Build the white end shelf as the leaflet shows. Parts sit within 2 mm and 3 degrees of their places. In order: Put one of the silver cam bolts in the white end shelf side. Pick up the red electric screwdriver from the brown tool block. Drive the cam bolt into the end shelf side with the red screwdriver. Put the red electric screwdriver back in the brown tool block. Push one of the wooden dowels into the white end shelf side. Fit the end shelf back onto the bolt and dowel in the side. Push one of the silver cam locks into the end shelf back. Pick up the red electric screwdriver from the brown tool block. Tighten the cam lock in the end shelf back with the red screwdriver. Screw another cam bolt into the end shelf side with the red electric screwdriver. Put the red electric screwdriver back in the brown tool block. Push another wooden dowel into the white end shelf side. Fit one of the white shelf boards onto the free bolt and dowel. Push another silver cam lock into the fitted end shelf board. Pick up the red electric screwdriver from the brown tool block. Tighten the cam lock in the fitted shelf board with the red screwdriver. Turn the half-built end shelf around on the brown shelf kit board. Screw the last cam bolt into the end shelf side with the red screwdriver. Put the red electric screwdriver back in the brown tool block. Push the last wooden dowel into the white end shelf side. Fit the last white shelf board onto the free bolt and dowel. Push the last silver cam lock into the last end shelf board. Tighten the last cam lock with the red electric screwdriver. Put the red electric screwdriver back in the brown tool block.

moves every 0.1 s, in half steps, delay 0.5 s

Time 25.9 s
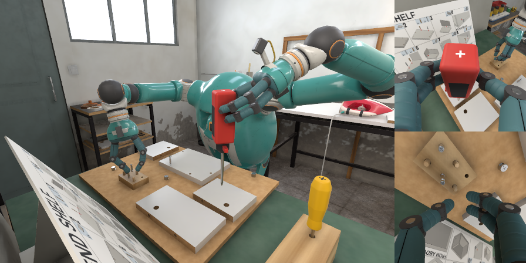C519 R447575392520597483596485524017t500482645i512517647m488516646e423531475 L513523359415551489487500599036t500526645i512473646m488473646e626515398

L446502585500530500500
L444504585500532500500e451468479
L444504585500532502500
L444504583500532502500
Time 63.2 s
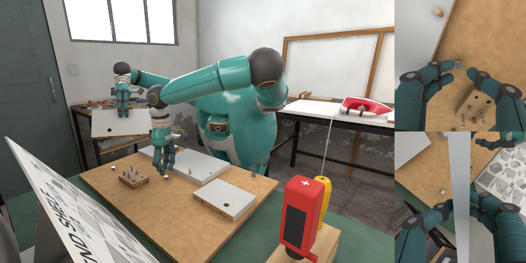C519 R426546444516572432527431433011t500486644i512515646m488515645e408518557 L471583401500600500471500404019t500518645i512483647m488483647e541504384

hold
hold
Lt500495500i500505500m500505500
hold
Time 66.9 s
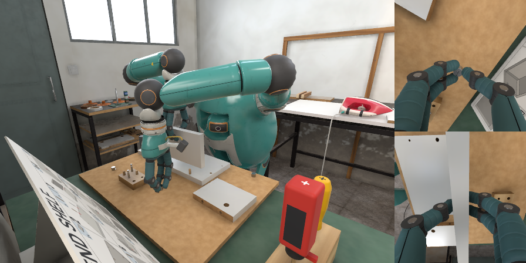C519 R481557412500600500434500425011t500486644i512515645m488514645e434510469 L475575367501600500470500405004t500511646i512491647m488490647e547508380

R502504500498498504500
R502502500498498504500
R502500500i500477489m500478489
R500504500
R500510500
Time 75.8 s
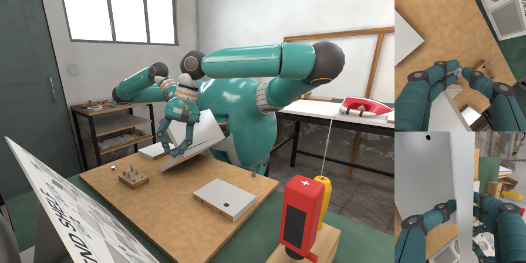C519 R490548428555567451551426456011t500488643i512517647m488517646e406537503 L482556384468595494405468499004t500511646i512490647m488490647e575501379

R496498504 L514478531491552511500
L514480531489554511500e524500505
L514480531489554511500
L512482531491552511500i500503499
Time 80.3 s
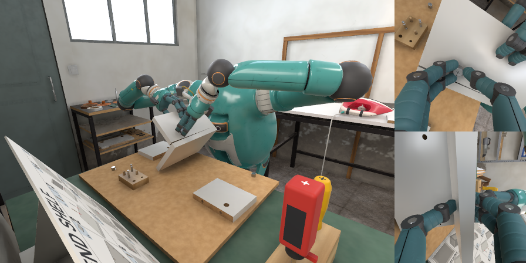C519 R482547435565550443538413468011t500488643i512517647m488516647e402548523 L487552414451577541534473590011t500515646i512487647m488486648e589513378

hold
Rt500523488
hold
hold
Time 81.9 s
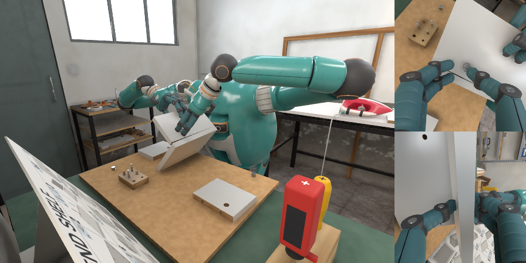C519 R482547435565550443538413468011t500488643i512517646m488516647e402548523 L488550409448580531529482594018t500518645i512483647m488484647e591511379

L494510506
R500496500498500498500 L496510506
L496508504
L496508504t500501501
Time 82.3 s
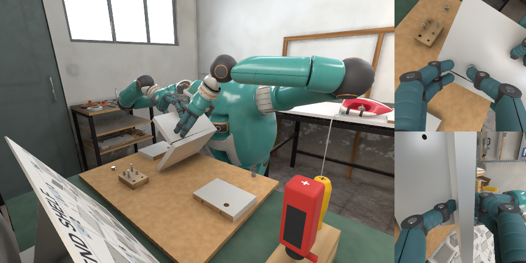C519 R482547435565550443538413468011t500488643i512517646m488516647e402548523 L487552409447580529527484595017t500517645i512483647m488484647e590511378

L496506504
L498504502498500500500e500492502
Ri500474486
Lt500503501
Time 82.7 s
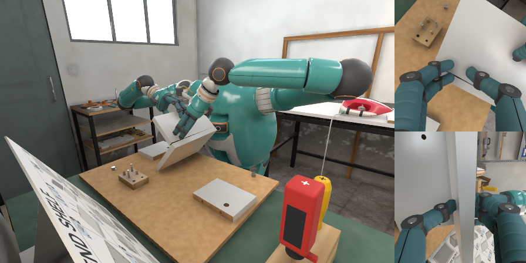C519 R482547435565550443538413468011t500488643i512517647m488516647e402548523 L486553410447580529527484595016t500517645i512483647m488484647e589512378

hold
R504494500 L502500500t500507501i500497500m500496500
R514494491502500506500t500522489 L510488493t500518501i500488500m500487500
R525494483509500514500 L519472483t500529500i500480500m500479500
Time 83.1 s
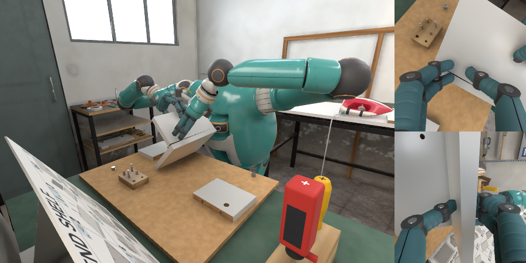C519 R482547435565550443538413468011t500488643i512517647m488516647e402548523 L485554411447580528527485595016t500516645i512483647m488484647e589511378

R538498470517500523500 L528462470498492502500t500536498i500475500m500475500
R546502463522500529500 L536460458496484506500t500523499i500479500m500479500
R548506459524500531500 L543458442494476508500t500507500
R548510459526500531500t500524487i500476488 L548458425493472510500t500498501
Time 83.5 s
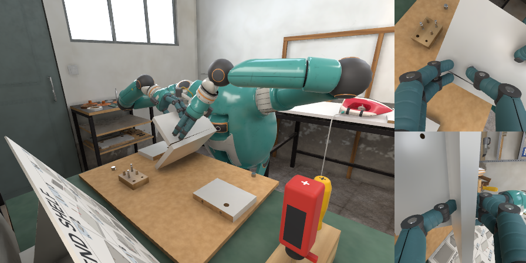C519 R483547434564552443540414467011t500488643i512517647m488516647e402546520 L486553410447580528527485595025t500522645i512479647m488480647e590510378

R548516461528500531500 L550462417493472510500t500496501
R546520461526502531500e569438406 L552466415492472508500
R544524462526502531500 L551468413492474508500
R542528464526500531500 L549468413493474510500
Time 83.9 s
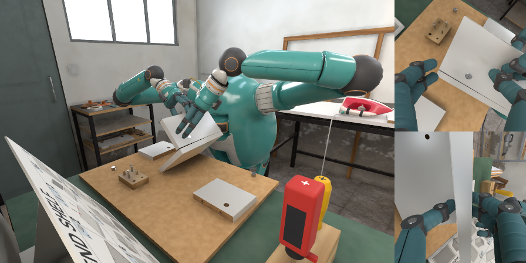C519 R492548427552571453555430455011t500487644i512515646m488515646e408535498 L493545401442579520517488598082t500553645i512454647m488454647e600509383

R542532466526500531500 L547468413495474510500
R538536468524500531500 L547470413494474508500
R533534474521500527500 L549472411492474508500
R525530479519500521500 L549474411492474508500
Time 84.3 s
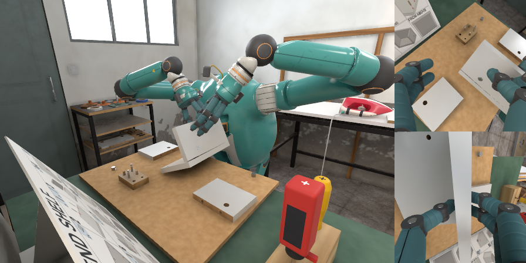C519 R503555418531591472569458441011t500487644i512516646m488515646e423522477 L505536380433575501496494600080t500549646i512452647m488452647e614510390

R517522485513502517500 L547474411492474508500
R512516491509500512500 L545476411492474508500
R506506496504500506500 L547476411493472510500
L547478411493472510500
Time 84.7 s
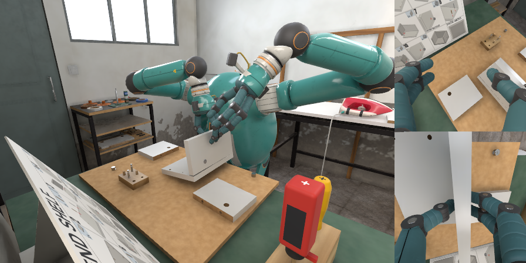C519 R509562412512598487575483436011t500487644i512516646m488515646e442517462 L515530363430570487479497598080t500549646i512452647m488452647e622511396

L549482409493472510500
L547486409493472510500e504508500
L547494411493468510500
L542500418493468510500
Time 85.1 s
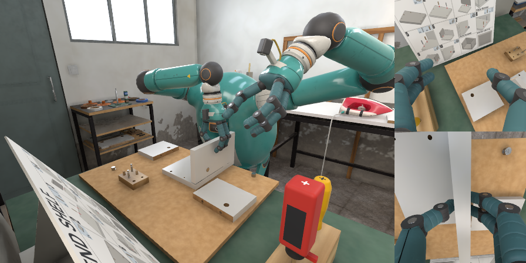C519 R512566410503600495576495435011t500487644i512516646m488515646e451517457 L525525343430564470461500592080t500549646i512452647m488452647e625511399

L533516438492470508500
L520522461492476508500
L509516483496486504500
L504506496
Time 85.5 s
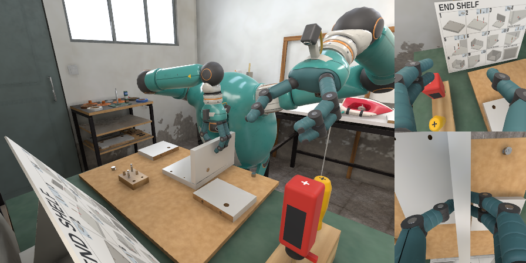C519 R512566410503600495576495435011t500487644i512515646m488515646e451516458 L536522323433557452442501581080t500549646i512452647m488452647e626512400

hold
hold
L500522500
L500544500
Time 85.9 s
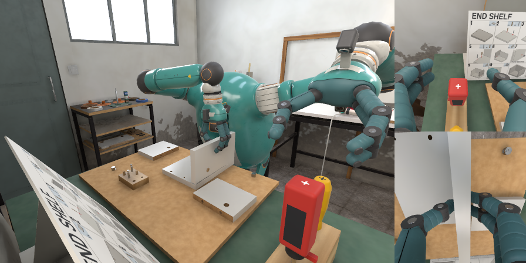C519 R512566410503600495576494435011t500487644i512515646m488515646e451516458 L541525313440551439429501570080t500549646i512452647m488452647e627512401

L500554500
L498548502
L500528502
L500510500
hold
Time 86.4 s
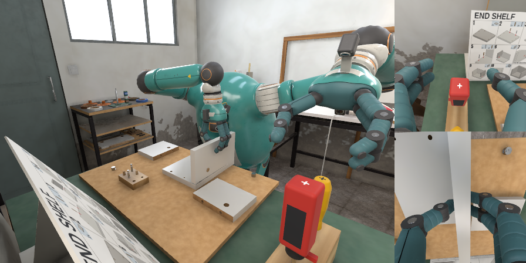C519 R512566410503600495576494435011t500487644i512516646m488515646e451516458 L541529313440551438429501570080t500549646i512452647m488452647e628512401

hold
L500518500t500496500i500504500m500503500
L498536500500502500500t500488500i500512500m500511500
L500544500
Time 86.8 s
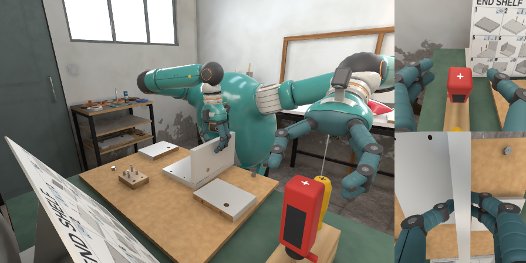C519 R512566410503600495576494435011t500487644i512516646m488515646e451516458 L541537314440551438429501570080t500549646i512452647m488452647e628512402

L500544502t500500499i500502500m500501500
L500542502t500487497i500511498m500511498
L500536500t500496499i500504499m500504499
L500522500t500485497i500512498m500512498
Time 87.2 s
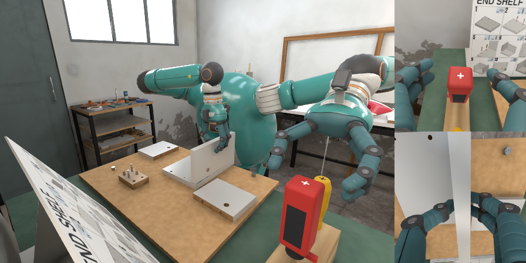C519 R512566410503600495576494435011t500487644i512516646m488515646e451516458 L541539314440551438429501570076t500547646i512454647m488454647e628512402

Lt500503501i500497501m500498501
Lm500497501
hold
hold
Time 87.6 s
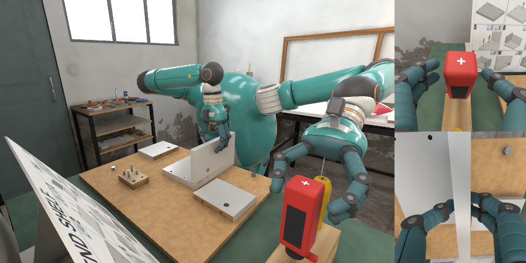C519 R512566410503600495576494435011t500487644i512516646m488515646e451516458 L541548314440551439429501571053t500535645i512466646m488464646e628512402

Lt500496500i500505500m500505500
Lt500488500i500512500m500512500
Lt500488500i500512500m500512500
Lt500496499i500503499m500503499
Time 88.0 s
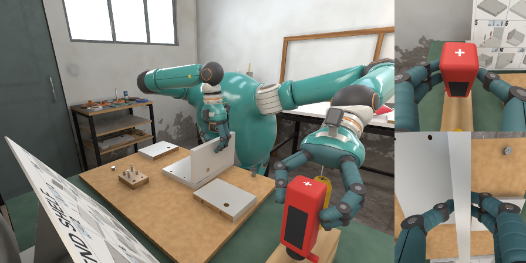C519 R512566410503600495576494435011t500487644i512516646m488515646e451516458 L541550314440551439429501571052t500535645i512466647m488465647e628512402

Lt500489496i500508497m500508497
Lt500476491i500518494m500518494
Lt500470487i500523492m500523492
hold
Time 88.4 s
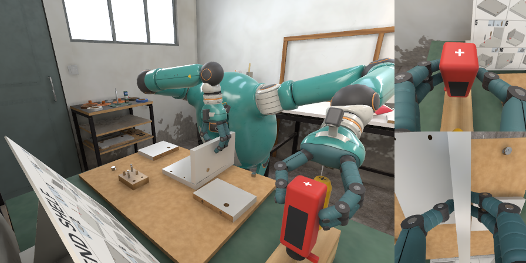C519 R512566410503600495576494435011t500487644i512516646m488515646e451516458 L541550314440551439429501571039t500528646i512473647m488473647e628512402

Lt500469486i500526491m500526491
Lt500470487
hold
R500500500 L498496500
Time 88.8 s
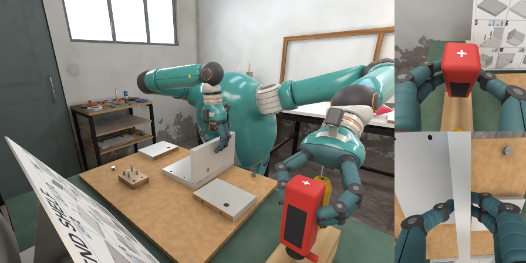C519 R512566410503600495576495435011t500487644i512516646m488515646e451516458 L541550314440551439429501571036t500526644i512473646m488473646e628512402

R500504500 L500476500
R500508500 L500454500
R500514500 L500438500
R500518500 L500430500
R502522502 L500426502504498500500
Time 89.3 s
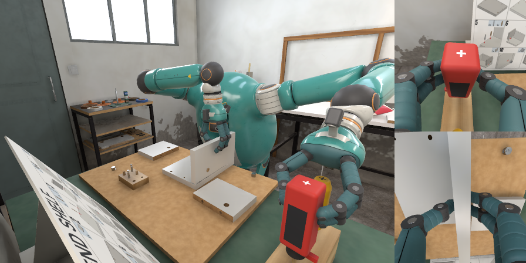C519 R512566410503600495576494435011t500487644i512515646m488515646e451516458 L541550314440552439429501571036t500526644i512473646m488473646e628512402

R502524502 L500424504508494500500
R502526502t500526485i500478490m500479490 L503432512520482501500
L505444520534472502500
L508464530540466502500
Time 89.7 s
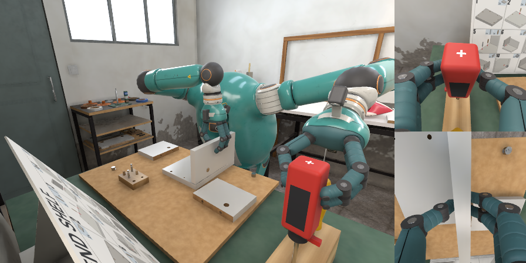C519 R512566410503600495576494435011t500487643i512515645m488515646e451517458 L541538314440552439429501571036t500526644i512473646m488473646e628511402

L508484536542466502500
L508504540542466502500
L508514542542466502500
L508522546542464500500
